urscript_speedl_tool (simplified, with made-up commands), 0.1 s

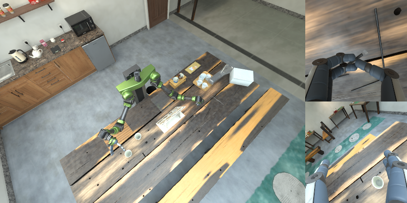R -425 1319 133, 37 51 -78, -91 37 -19, 126, tips 0 -75 146, 12 74 147, -12 74 147. L 593 1788 845, 0 100 0, 95 0 31, 0, tips 0 6 129, 12 -10 131, -12 -4 129. Base. Camera 1850, -6 89 46, 100 6 0

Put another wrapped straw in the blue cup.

right: speedl(in_tool([0.000, 0.000, 0.000, 0.00, 0.00, 0.00]), a=5)
right: rq_move(0)
right: set_thumb([0.000, 0.000, 0.000])
right: set_index([0.000, 0.000, 0.000])
right: set_middle([0.000, 0.000, 0.000])
left: speedl(in_tool([-0.004, -0.004, -0.018, 0.10, -0.23, -0.17]), a=5)
left: rq_move(255)
left: set_thumb([0.000, 0.000, 0.000])
left: set_index([0.000, 0.000, 0.000])
left: set_middle([0.000, 0.000, 0.000])
set_base([0.000, 0.000, 0.00])
